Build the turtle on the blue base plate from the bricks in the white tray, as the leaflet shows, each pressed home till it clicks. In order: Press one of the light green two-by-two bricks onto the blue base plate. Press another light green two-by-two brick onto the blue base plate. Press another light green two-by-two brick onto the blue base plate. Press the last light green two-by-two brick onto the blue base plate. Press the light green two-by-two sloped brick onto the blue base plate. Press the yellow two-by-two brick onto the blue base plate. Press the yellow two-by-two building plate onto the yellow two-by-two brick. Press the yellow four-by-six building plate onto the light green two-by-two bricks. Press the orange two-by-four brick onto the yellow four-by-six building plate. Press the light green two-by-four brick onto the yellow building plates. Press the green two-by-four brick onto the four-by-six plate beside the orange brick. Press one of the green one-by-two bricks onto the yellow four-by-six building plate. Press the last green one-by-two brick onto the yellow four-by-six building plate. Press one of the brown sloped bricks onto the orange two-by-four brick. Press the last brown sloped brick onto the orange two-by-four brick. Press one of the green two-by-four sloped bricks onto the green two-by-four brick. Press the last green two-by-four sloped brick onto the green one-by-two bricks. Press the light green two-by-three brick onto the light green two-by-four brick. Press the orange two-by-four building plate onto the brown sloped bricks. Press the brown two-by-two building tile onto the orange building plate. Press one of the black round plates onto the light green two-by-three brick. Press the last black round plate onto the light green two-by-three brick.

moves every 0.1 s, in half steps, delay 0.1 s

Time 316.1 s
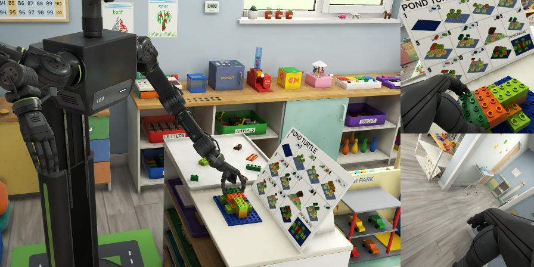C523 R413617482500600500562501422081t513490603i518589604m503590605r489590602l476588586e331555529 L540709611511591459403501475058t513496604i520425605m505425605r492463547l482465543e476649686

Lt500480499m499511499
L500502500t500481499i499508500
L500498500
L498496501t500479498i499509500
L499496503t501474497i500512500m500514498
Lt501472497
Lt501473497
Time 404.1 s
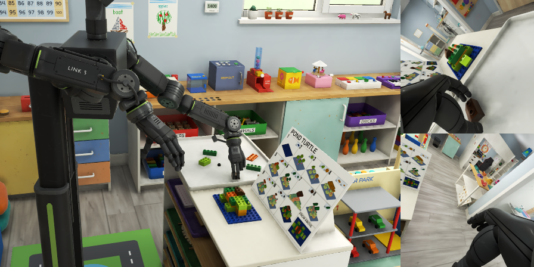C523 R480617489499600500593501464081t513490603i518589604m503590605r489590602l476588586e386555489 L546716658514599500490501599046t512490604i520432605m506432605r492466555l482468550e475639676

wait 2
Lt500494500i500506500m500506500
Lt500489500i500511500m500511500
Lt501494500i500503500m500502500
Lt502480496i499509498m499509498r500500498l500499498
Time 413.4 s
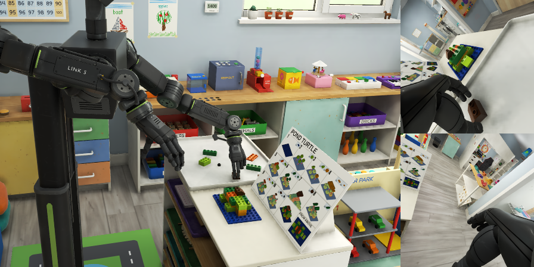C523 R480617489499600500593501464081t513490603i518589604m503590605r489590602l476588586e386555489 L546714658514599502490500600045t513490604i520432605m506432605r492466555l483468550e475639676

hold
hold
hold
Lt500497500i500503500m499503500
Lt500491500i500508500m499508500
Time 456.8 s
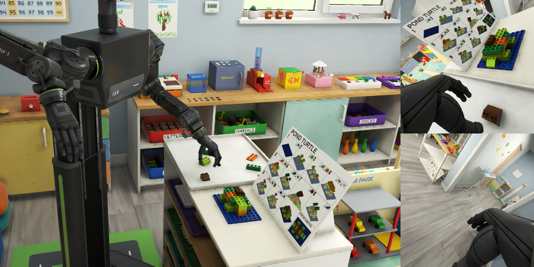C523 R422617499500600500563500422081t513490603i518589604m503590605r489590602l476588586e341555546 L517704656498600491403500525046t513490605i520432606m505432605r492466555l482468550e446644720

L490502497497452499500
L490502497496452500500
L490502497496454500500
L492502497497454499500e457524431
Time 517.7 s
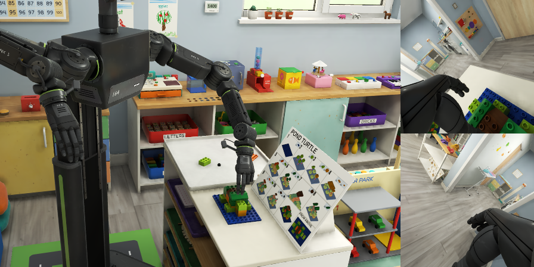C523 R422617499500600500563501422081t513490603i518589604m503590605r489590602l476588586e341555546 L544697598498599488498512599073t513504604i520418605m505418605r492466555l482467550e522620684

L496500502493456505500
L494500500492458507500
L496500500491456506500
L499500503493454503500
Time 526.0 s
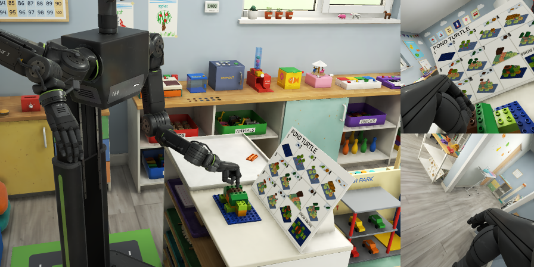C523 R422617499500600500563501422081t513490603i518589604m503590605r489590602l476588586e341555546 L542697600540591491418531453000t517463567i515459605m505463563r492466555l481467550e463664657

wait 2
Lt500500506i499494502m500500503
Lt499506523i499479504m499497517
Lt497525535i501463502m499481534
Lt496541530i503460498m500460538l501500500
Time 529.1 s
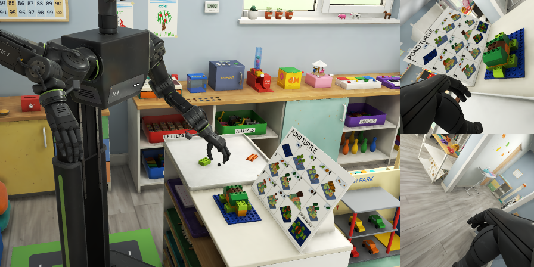C523 R422617499500600500563501422081t513490603i518589604m503590605r489590602l476588586e341555546 L525696652513599511411507544045t512490604i520431605m505432605r492466556l482467550e463641722

L457506628517530500500
L458514621514524498500
L463522610513520499500
L470536590508512499500
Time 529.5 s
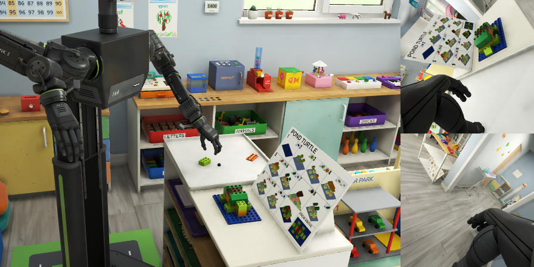C523 R422617499500600500563500422081t513490603i518589604m503590605r489590602l476588586e341555546 L518696673516597518421502561045t512490604i520431605m505432605r492466556l482467550e462618737

L479548565506508500500
L487544538
L494528517
hold
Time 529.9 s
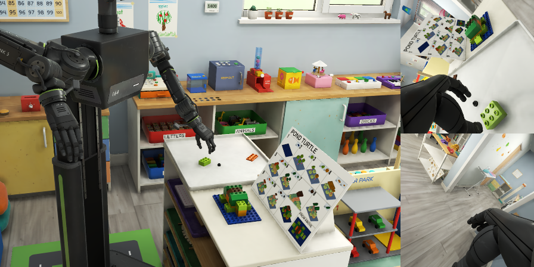C523 R422617499500600500563500422081t513490603i518589604m503590605r489590602l476588586e341555546 L514703685518596521425500566045t512490604i520431605m505432605r492466556l482467550e456614740

hold
L500504500
hold
L499508498
L498524494
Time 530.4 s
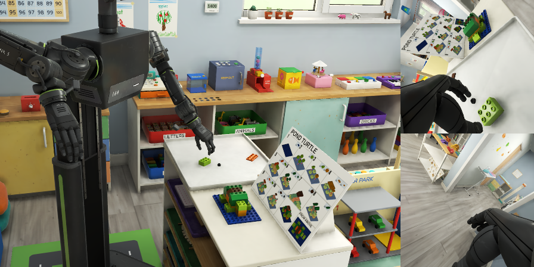C523 R422617499500600500563500422081t513490603i518589604m503590605r489590602l476588586e341555546 L514704686518596521425499566045t512490604i520431605m505432605r492466556l482467550e456615739

L495544489
L495554489
L497554493
L498546496e494530485
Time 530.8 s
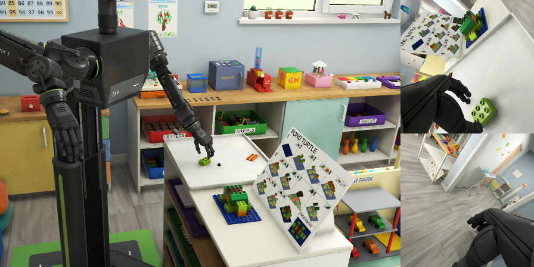C523 R422617499500600500563500422081t513490603i518589604m503590605r489590602l476588586e341555546 L513709685518596521425499566045t512490604i520431605m505432605r492466556l482467550e454620737

L500538500e497522488
L500524500e500512494
Le499504498
hold
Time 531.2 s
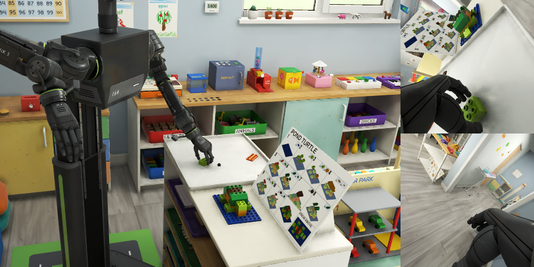C523 R422617499500600500563500422081t513490603i518589604m503590605r489590602l476588586e341555546 L513716685518596521425499566045t512490604i520431605m505432605r492466556l482467550e453625735

hold
Lt500496500i500503500m500503500
Lt500491500i500509500m500509500
Lt500498500i500501500m500501500
Lt501487498i500506499m500506499r500500499l500500499
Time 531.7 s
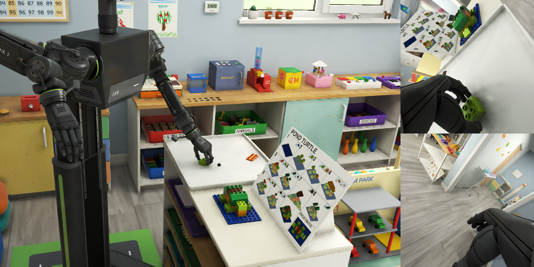C523 R422617499500600500563500422081t513490603i518589604m503590605r489590602l476588586e341555546 L513716685518596521425499566039t512486604i520435605m505435605r492466556l482467550e453625735

Lt500499500i500503500m500503500r499500500l500499500
Lt500497500i500505500m500505500r499500500
Lt500495500
Lt502476493i499509498m500509497r501500498l500500498
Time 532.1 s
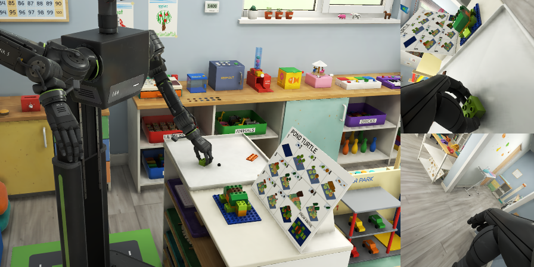C523 R422617499500600500563500422081t513490603i518589604m503590605r489590602l476588586e341555546 L513716685518596521425499566030t513482604i520439605m505439605r491466555l482467550e453625735

Lt505462483i498516495m499516493
Lt505461480i498519493m499518491r500500497
L502500499t505461480i498522493m499521491l501500498
L500490500t505462480r500500498
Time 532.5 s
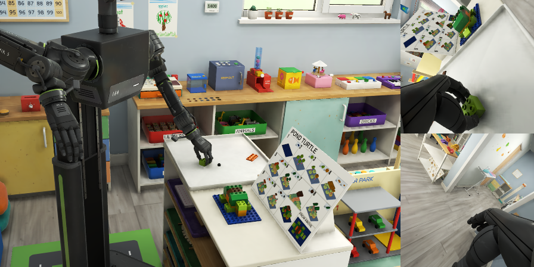C523 R422617499500600500563500422081t513490603i518589604m503590605r489590602l476588586e341555546 L513716685518596521425499566025t513477604i519439605m505440605r492466553l482467548e453625735

L500476500t504464482i498521493m499520492r500500498l501499498
L500458500t504468485i499519494m500518493r500500498l500500498
L502452499t503472489i499516496m500515495r500500498l500500498e513456521
L502464499t502476491i500514497m500513496r500500498l500500498e511464517
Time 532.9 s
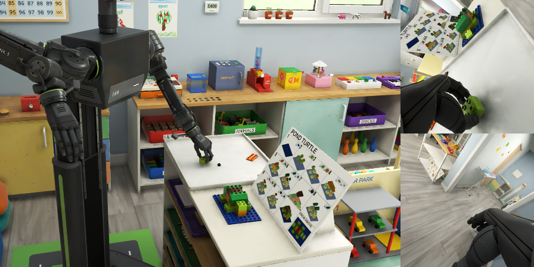C523 R422617499500600500563500422081t513490603i518589604m503590605r489590602l476588586e341555546 L513712685518596521425499566025t513478604i519440605m504440605r492466551l482466546e454622736

L502482499t501479493i499512497m499512496r500499498e508478510
Lt501482494i499511497m500510496r500499498e505492502
Lt501484495i499510498m500509497l500499499
L500502500i499509498r500499499
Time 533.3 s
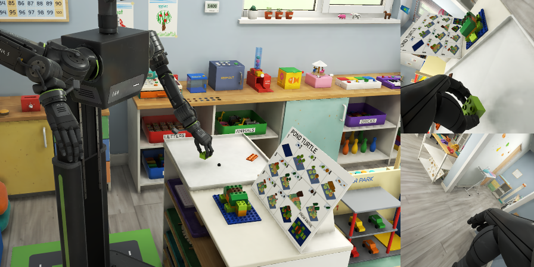C523 R422617499500600500563500422081t513490603i518589604m503590605r489590602l476588586e341555546 L513708685518596521425499566026t513478604i520439605m505440605r492466549l482466544e455618738

Lt502480494i499510498m499510497
L498490496t502475492i499513497m499512496
L499472492t503472489i498514496m499514495r500499499
L496454474499504498500t503471489i498515496e520464513
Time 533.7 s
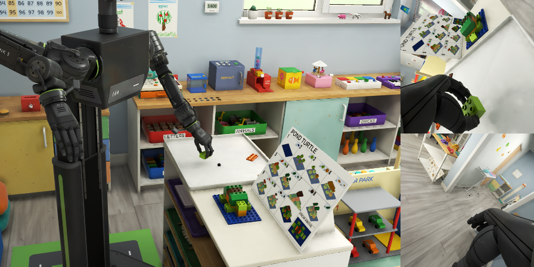C523 R422617499500600500563500422081t513490603i518589604m503590605r489590602l476588586e341555546 L513707685518596521425499566026t513479604i520440605m505440605r492465548l482465543e455618738

L492444447500510500500t503472489m500514495e532468511
L488448416500518500500i499514496e548486502
L486460391500524500500t503473490m500513495e556514490
L492474378500532500500t502475491i499513497
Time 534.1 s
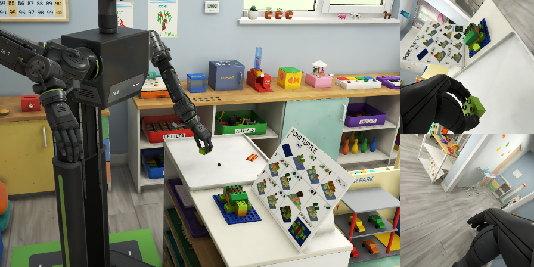C523 R422617499500600500563500422081t513490603i518589604m503590605r489590602l476588586e341555546 L512698677519596520428500569026t513478604i519440605m505440605r492464547l482465543e459614739

L496486372500540500500t502476491m499512496
L502494376498546501500t502477492i499512497m499511496
L507498385498548501500t502478493i499511498m500511497
L514500395498548501500t502479494m500510497
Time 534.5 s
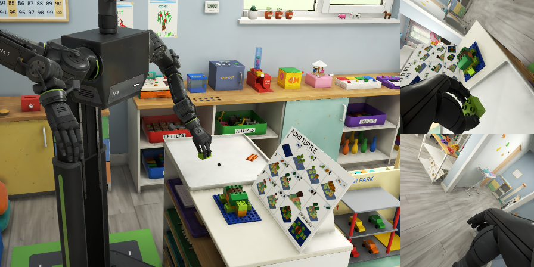C523 R422617499500600500563500422081t513490603i518589604m503590605r489590602l476588586e341555546 L511695656523596517444499583026t513479604i520440605m505440605r492464547l482465543e470622734

L517500403498548501500t502480494i499510498
L520500410498548501500t502481494m500510497
L523498417498548501500t501483495i499509498m500509497
L525498423498548501500t501484496
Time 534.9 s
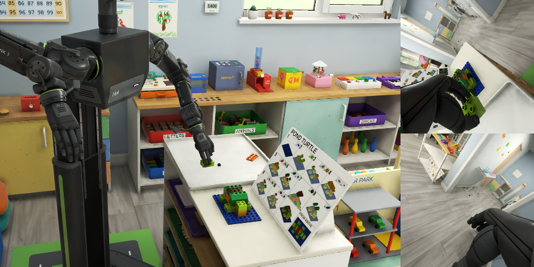C523 R422617499500600500563500422081t513490603i518589604m503590605r489590602l476588586e341555546 L513694639527596510468499595026t513479604i520440606m505440605r492464547l482465543e480630727

L526498427498548501500t501482495
L528500430499548503500t502481494
L529500434499548503500
L534500439498548501500t502479494i499510498m499510497
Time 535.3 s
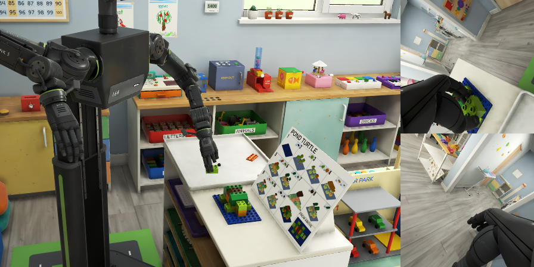C523 R422617499500600500563500422081t513490603i518589604m503590605r489590602l476588586e341555546 L518694626528596503495499600026t513479604i520440606m506440605r492464547l482465543e491632718

L534500441498546501500t502477492i499511497m499511496
L536498445498546501500t502476492i499512497m499512496
L535498447498546501500t502477492
L534498452498548501500
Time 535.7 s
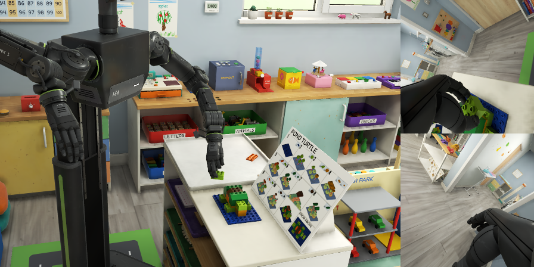C523 R422617499500600500563500422081t513490603i518589604m503590605r489590602l476588586e341555546 L523694616527596495523499597026t513479604i520440605m505440605r492464547l482465543e501632709

L534498452500548500500
L536498455500546500500
L536498455500546500500
L535500460500546500500t502479493i499511497m500511497
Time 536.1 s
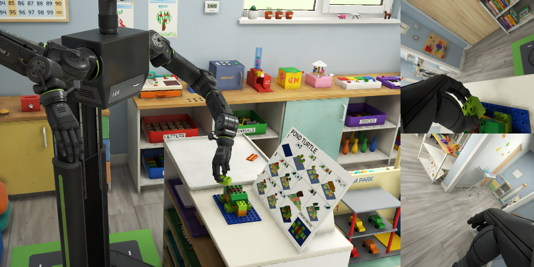C523 R422617499500600500563500422081t513490603i518589604m503590605r489590602l476588586e341555546 L529694607524596488549499587026t513479604i520440605m505440605r492464547l482465543e508632699

L534500460499548498500
L534500462499548498500
L535500464499548498500t502480494i499510498m499510497
L537502463500546500500
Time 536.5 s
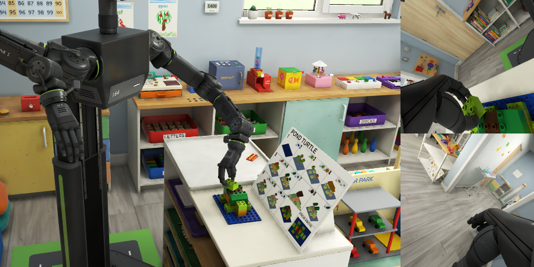C523 R422617499499600500563501422081t513490603i518589604m503590605r489590602l476588586e341555546 L535693600520596481571499571026t513479604i520440605m506440606r492464547l482465543e513633687

L538504465500546500500t502481494
L536506466500546500500e522482400
L535510469500546500500e522472394
L530516473499544498500t502482495i499509498m500509497e517466394
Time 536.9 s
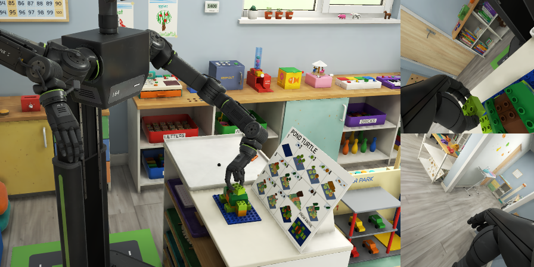C523 R422617499499600500563501422081t513490603i518589604m503590605r489590602l476588586e341555546 L541694594514596476587500549026t513479604i520440606m505440606r492464547l482465543e517633671

L526526479499538498500e508468393
L519524488499528498500
hold
L504506500501506497500
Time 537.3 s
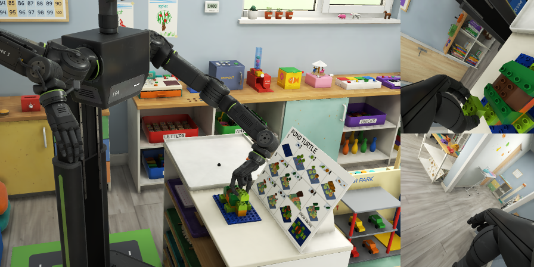C523 R422617499500600500563501422081t513490603i518589604m503590605r489590602l476588586e341555546 L546697589507596473596500527026t513479604i520440606m505440606r492464547l482465543e518628653

Lt502481494i499510498
hold
hold
L501510502t502479493i499511497m500510496
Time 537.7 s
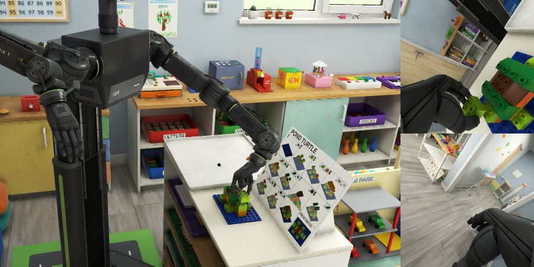C523 R422617499500600500563501422081t513490603i518589604m503590605r489590602l476588586e341555546 L546698589508596473597499524026t513479604i520440606m505440606r492464547l482465543e518627651

L501520502
L499528503498502501500
L499528503t502477492i498512497m499511496
L498522505t503475491i498513497m499512496
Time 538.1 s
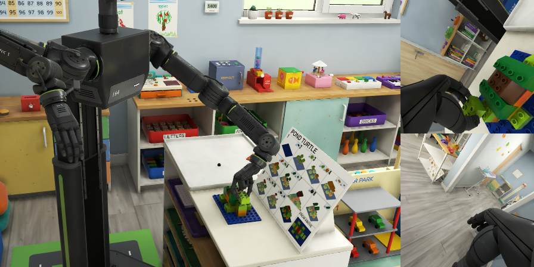C523 R422617499500600500563501422081t513490603i518589604m503590605r489590602l476588586e341555546 L546700589507596473597499524026t513479604i520440605m506440605r492464547l482465543e517628648

L499514507
hold
L500504504t502475491
L499506503t502476492
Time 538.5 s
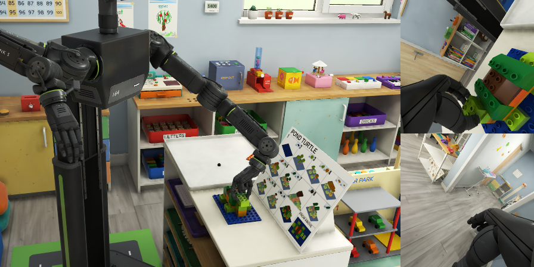C523 R422617499500600500563501422081t513490603i518589604m503590605r489590602l476588586e341555546 L546703590507596473597500524026t514478604i519440606m505440605r492464547l482465543e516629646

Lt502477492i499512497m500511496
L501508502t502478493
L501508502t501480493i499511497m500510496
Lt501480494m500510497
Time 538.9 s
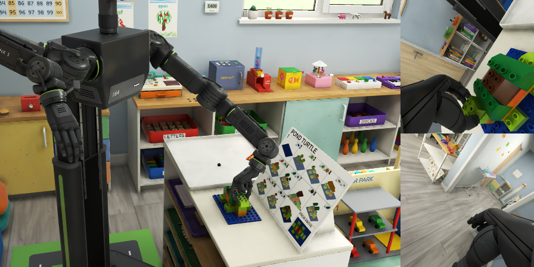C523 R422617499500600500563501422081t513490603i518589604m503590605r489590602l476588586e341555546 L546704590507596473597499524026t513479604i519440605m505440605r492464547l482465543e516629645

Lt502481494i500510498
Lt502477492i499512497m499511496
Lt502475491m499512496
hold
Lt503474490i499514496
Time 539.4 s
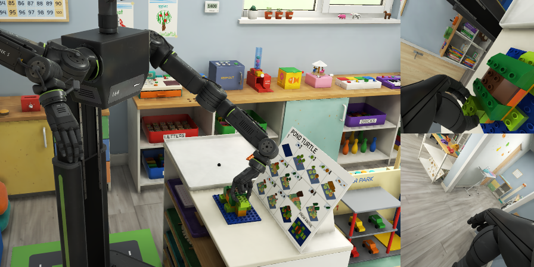C523 R422617499500600500563501422081t513490603i518589604m503590605r489590602l476588586e341555546 L546704590507596473597500524026t512478604i519440605m505440605r492464547l482465543e515629644

L501506502m500513495
L501510502
L499514503
L499516503
L501520502
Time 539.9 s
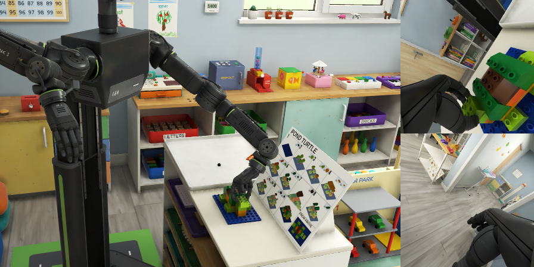C523 R422617499500600500563500422081t513490603i518589604m503590605r489590602l476588586e341555546 L546704590507596473597500524026t513479604i520440605m506440605r492464547l482465543e515628643

L501520502e482490445
L499518503t503473490m499513496e481488443
Lt503472489i499515496m499515495e486492460
L501512502t504470488i499516496e502504499
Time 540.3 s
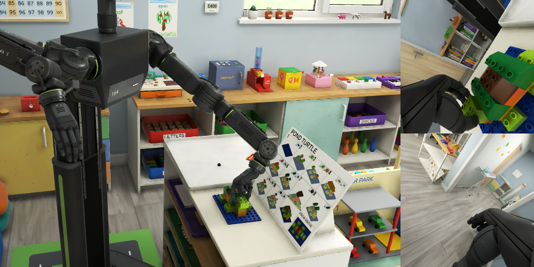C523 R422617499500600500563500422081t513490603i518589604m503590605r489590602l476588586e341555546 L546705590507596472597500524026t512479604i520440605m505440604r492464547l482465543e513627636

L503504501m499515495e516512545
L501500502i498516496e521514563
L499500503e517508547
Le510502524
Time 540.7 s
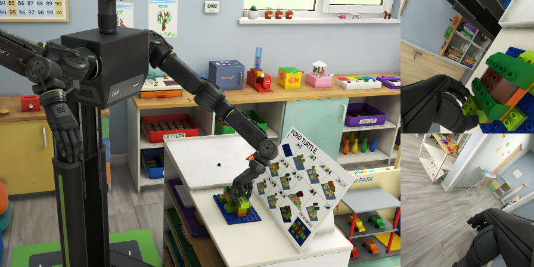C523 R422617499500600500563501422081t513490603i518589604m503590605r489590602l476588586e341555546 L546705590507596473597499524026t513478604i520440605m505440605r492464547l482465543e514628640

L499502503t503473490i499514496m500514495
Lt502475491i499513497m500513496
Lt502477492i499512497m500512496
Lt501482495i499509498m500509497
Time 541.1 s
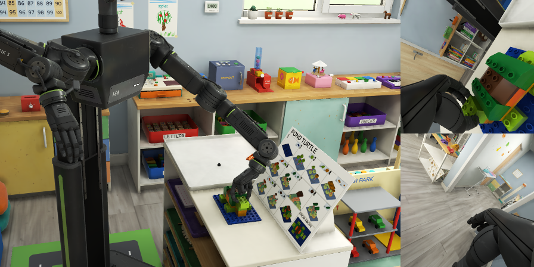C523 R422617499500600500563501422081t513490603i518589604m503590605r489590602l476588586e341555546 L546705590507596473597499524026t512479604i520440605m505440605r492464547l482465543e515628643

Lt500494499i500503499m500503499
Lt500501500i500499500m500499500
Lt500501500i500499500
Lt500501500i500498500m500498500
Lt500502500i500498500m500498500
Lt500507500i500494500m500494500r500501501l500500501
Li500495500l501502502
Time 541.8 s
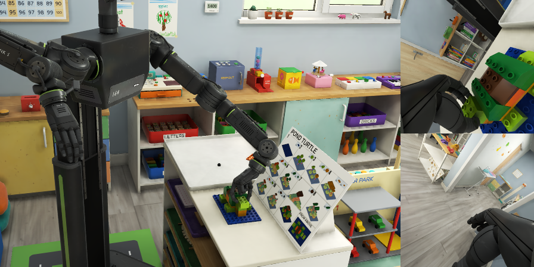C523 R422617499500600500563501422081t513490603i518589604m503590605r489590602l476588586e341555546 L546705590507596473597499524031t512481604i520438605m505438605r492464547l482465543e515628643

Li500498500m500498500r500502505l500501504
Lt500501500r500501504l500501503
hold
Lr500500502l500500501
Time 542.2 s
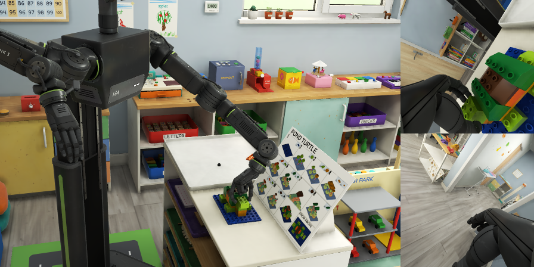C523 R422617499500600500563501422081t513490603i518589604m503590605r489590602l476588586e341555546 L546705590507596473597499524041t512488604i520434605m505434605r492466551l482467546e515628643

Ll500500501
L501500502r500500502l500500501
L501498502r500500503l501500503
L501490502
L501480502
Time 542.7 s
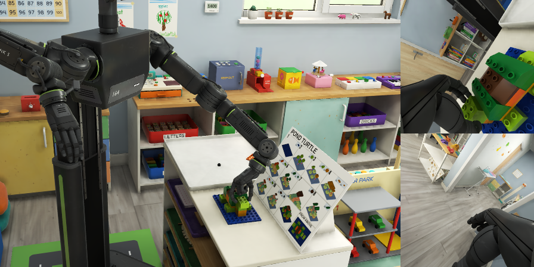C523 R422617499500600500563501422081t513490603i518589604m503590605r489590602l476588586e341555546 L546705590507596473597499524041t512487604i520434605m505434605r492466555l482467549e515628643

L499468503
L499464503
L499474503e518486527
hold
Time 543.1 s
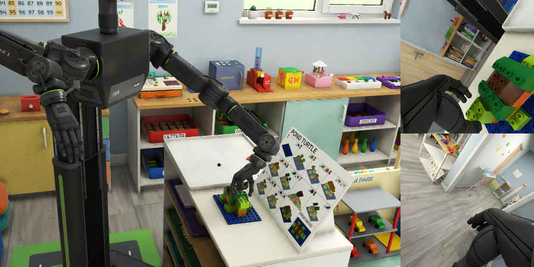C523 R422617499500600500563501422081t513490603i518589604m503590605r489590602l476588586e341555546 L546699590507596473597499524041t512487604i520434605m505434605r492466555l482467550e517628649

L499498503
hold
hold
hold
hold
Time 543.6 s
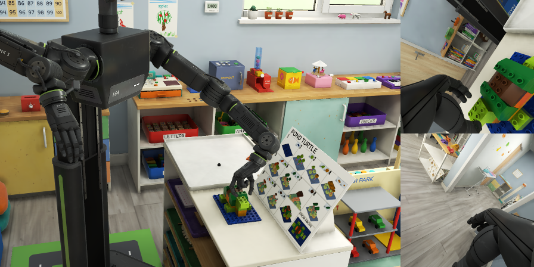C523 R422617499500600500563501422081t513490603i518589604m503590605r489590602l476588586e341555546 L546698590507596473597499524041t512487604i520434605m505434605r492466555l482467550e519626651

hold
Lt500502501i499497501m500504499
Lt500509501i497489501m499517490
Lt500517500i495482500m499527473
Lt501520499i495482498m500523465
Lt501515498i496488497m501512472
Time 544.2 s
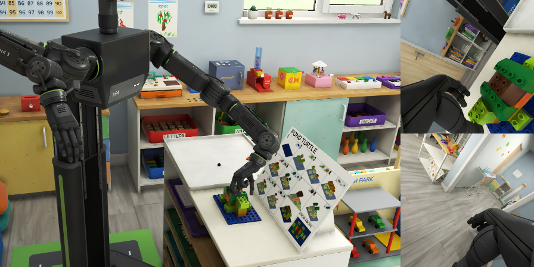C523 R422617499500600500563501422081t513490603i518589604m503590605r489590602l476588586e341555546 L546698590507596473597499524046t512496605i517423607m504452594r492466555l482467550e519626651

Lm501501486
Lm500501493
Lm500500496
L500500504500498500500t499497501i499503501
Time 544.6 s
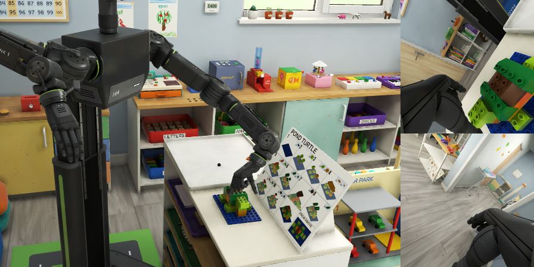C523 R422617499500600500563501422081t513490603i518589604m503590605r489590602l476588586e341555546 L546698590507596473597499524060t513510603i513412604m505463565r492466555l482467550e519626651

L502494516503486501500t500492501i500508499
L505490528505470502500t500489497i500512493
L508488540508458503500t500489492i500512489
L509490548506454504500t500489487i500510488
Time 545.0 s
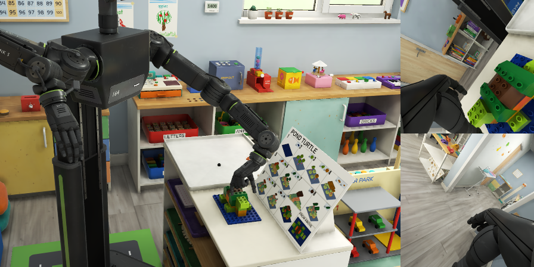C523 R422617499500600500563501422081t513490603i518589604m503590605r489590602l476588586e341555546 L547698592509596475595499530047t513503604i513422604m505463563r492466555l482467550e519627656

L508494551507454506500t500489489i500503494
L508498553507454506500t500495494i500503497
L510500552507454506500t500497498i500502499e500490575
L510500552507452506500t500497499i500504498m500500499e498488574
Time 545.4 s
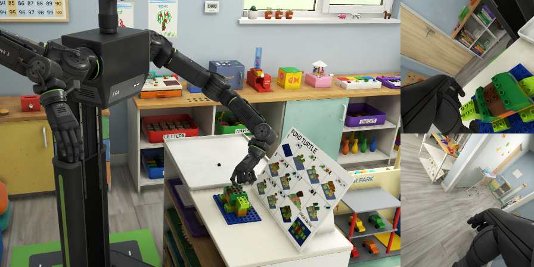C523 R422617499500600500563501422081t513490603i518589604m503590605r489590602l476588586e341555546 L548696600512598482584500555030t513489591i513431593m505463563r492466555l482467550e520627670

L511500554505452507500t500489498i501511497m500500497r500500498l500500498e496486571
L509500555505454507500t500499500i500501500m500501500r499500500l500501500
L510502556505454507500t500502500m500500501
L510502556505454507500i499495501r500500501l500500501
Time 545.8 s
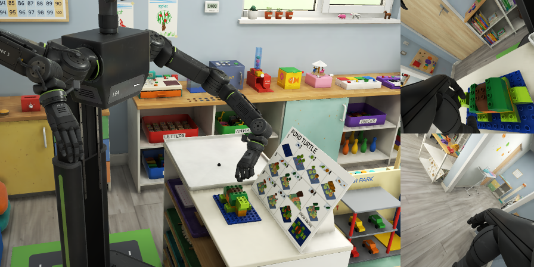C523 R422617499500600500563501422081t513490603i518589604m503590605r489590602l476588586e341555546 L550696609513599490565500576019t513483590i514439590m505463561r492466554l482467549e520625682

L513502558503454507500
L513502559503454507500
L512502562502454510500
L512500562502454510500
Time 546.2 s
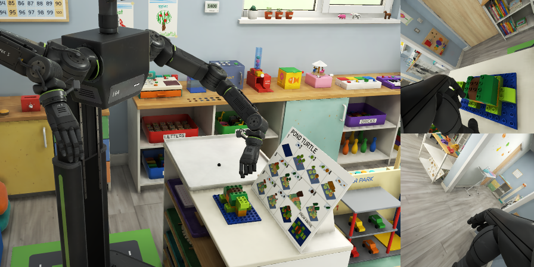C523 R422617499500600500563501422081t513490603i518589604m503590605r489590602l476588586e341555546 L552696618511599495542500591026t513488591i513434591m505463562r492466555l482467550e517623693

L513502564502454510500
L514502566501454508500
L514502568501454508500e484472552
L513500570501452508500
